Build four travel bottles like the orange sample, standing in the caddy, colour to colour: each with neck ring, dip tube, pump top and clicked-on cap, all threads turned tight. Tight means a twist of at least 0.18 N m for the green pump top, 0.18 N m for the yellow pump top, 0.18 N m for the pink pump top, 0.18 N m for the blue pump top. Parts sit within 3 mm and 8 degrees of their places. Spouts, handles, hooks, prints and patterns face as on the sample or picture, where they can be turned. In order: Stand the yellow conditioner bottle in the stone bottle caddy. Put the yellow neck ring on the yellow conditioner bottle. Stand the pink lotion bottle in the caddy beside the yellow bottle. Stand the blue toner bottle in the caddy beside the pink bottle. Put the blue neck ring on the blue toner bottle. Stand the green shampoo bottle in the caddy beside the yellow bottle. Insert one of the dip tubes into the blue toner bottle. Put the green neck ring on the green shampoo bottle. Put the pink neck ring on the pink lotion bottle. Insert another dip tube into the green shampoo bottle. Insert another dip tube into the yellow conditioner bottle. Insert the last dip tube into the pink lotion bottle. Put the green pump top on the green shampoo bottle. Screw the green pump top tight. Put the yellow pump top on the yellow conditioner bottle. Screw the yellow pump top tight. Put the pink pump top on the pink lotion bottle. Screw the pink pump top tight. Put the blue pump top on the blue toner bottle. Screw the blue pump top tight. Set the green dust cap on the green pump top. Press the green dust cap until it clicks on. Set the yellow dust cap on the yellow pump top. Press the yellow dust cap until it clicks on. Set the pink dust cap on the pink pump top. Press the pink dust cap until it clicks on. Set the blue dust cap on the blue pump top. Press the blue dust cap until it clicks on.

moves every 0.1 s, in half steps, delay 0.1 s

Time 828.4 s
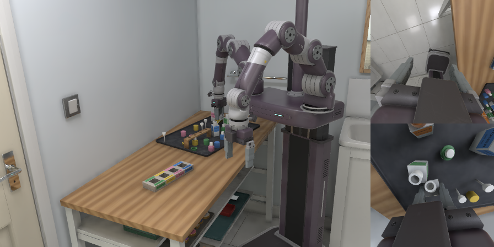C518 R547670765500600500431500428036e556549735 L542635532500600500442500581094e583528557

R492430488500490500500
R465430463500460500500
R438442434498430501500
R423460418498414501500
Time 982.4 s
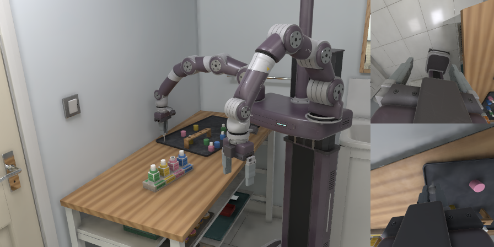C518 R463673710500600500556500583020e508570680 L537635501500600500442500582094e579529527

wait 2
R502484499
R504468492
R507454470500494500500
R513450443500486500500
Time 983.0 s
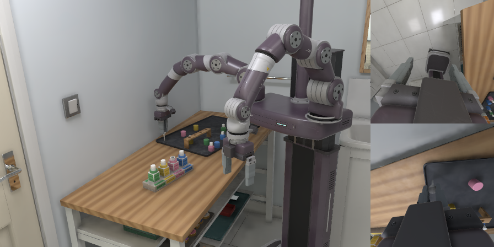C518 R463669709500600500556500583020e508564678 L537635501500600500442500582094e579529527

R516448415500478500500
R521450392500472500500e498416444 Le498502501
R522456381499470498500
R523460377497470499500
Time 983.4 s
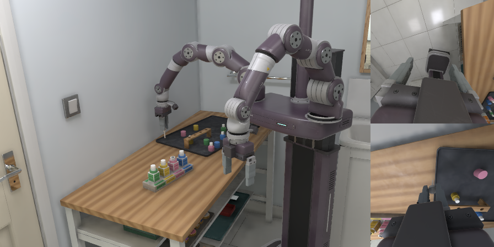C518 R466660693499600501544499590020e508550670 L537635501500600500442500582094e579529527

R525464376497470499500
R525464376497468499500
R524468374497468499500
R523472372499468498500
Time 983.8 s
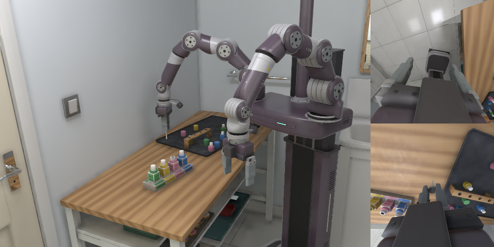C518 R470652667499600501523499597020e510537655 L537635501500600500442500582094e579529528

R523474372499468498500
R523476372497468499500
R523478372497468499500
R524482374498468501500
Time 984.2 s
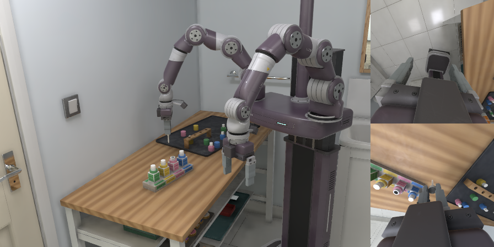C518 R475646638500600501497499600020e514529635 L537635501500600500442500582094e579529528

R523488385498472501500
R519494399497474499500
R516502419497480499500
R511508437497484499500
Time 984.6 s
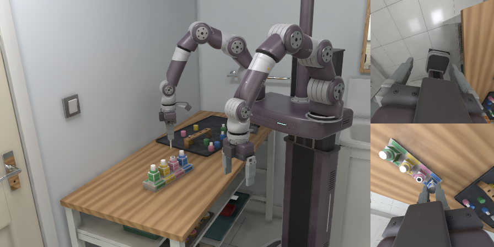C518 R479644615500600501477499597020e516528622 L537635501500600500442500582094e579529528

R508512461498490501500
R505512482
R504508494
R502502499500498500500
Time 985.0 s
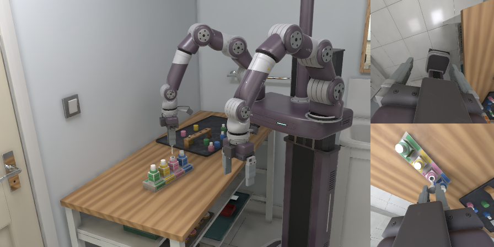C518 R480646608500600500471500596020e516530619 L537635501500600500442500582094e579528528

R502498499
hold
hold
hold
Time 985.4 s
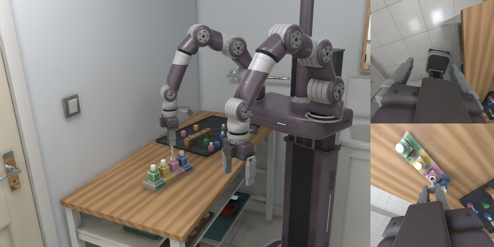C518 R480647608500600500471500596020e516530619 L537635501500600500442500582094e579528528

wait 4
R503500501
hold
R501498502
hold
R503498501
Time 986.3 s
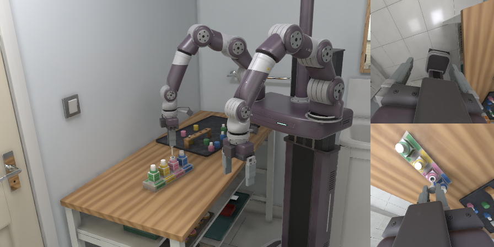C518 R480647608500600500471500596020e516530619 L537635501500600500442500582094e579528528

hold
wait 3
R504506501
R504516501
R504528499
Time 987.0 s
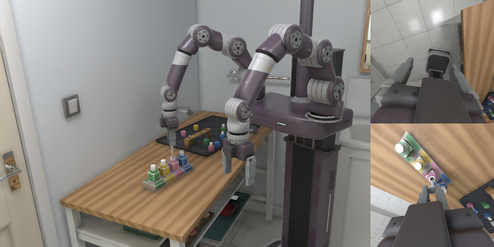C518 R480648608500600500471500596020e515531618 L537635501500600500442500582094e579529528

R502534499
R503536501
R503534501
R503528501
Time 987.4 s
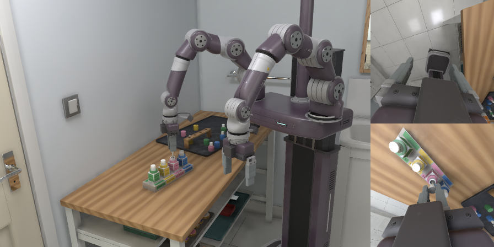C518 R480655608500600500471500596020e512535618 L537635501500600500442500582094e579528528

R502520499
R500514500
R503512501
R503510501
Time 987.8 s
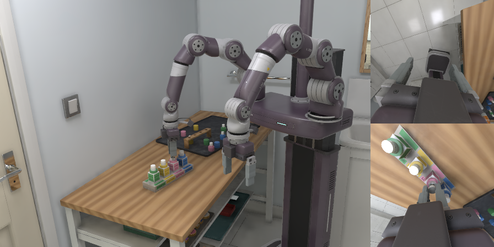C518 R480660608500600500471500596020e510540617 L537635501500600500442500582094e579528528

R502508499
R502504499
hold
hold
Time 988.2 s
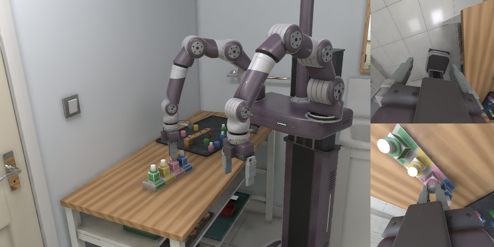C518 R480662608500600500471500596020e509541617 L537635501500600500442500582094e579528528

R503498501500500500510
hold
hold
hold
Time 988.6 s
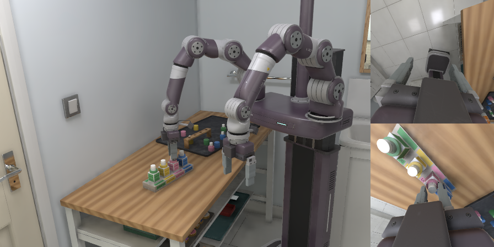C518 R480662608500600500471500596030e509541617 L537635501500600500442500582094e579528528

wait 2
R502484499
R504470505
R515464527500496500500
R529468551500488500520
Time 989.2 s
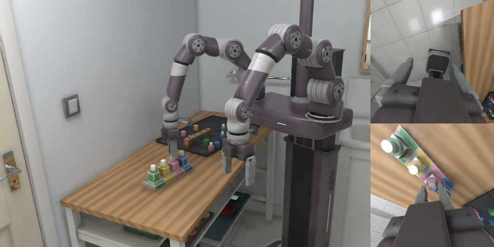C518 R480658609500600500470500595030e510539617 L537635501500600500442500582094e579528528

R543476581500482500500
R552484601500478500500
R557490610502476499500
R558494612502474499500
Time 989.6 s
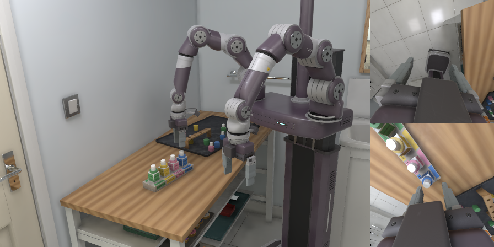C518 R490654626499600499457500590050e515531628 L537635501500600500442500582094e579528528

R560498611502474499500
R558500612502476499500
R560502613502476499500
R560502613502474499500
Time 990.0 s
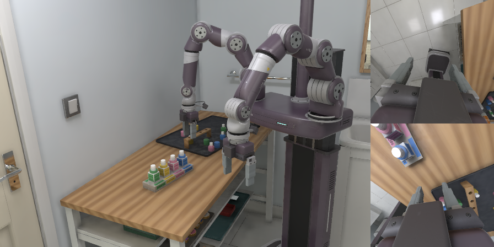C518 R503654652499600499439500580050e520528649 L537635501500600500442500582094e579529527

R560504613504474499500
R560504613504476499500
R560506611502476499500
R558506613502474499500
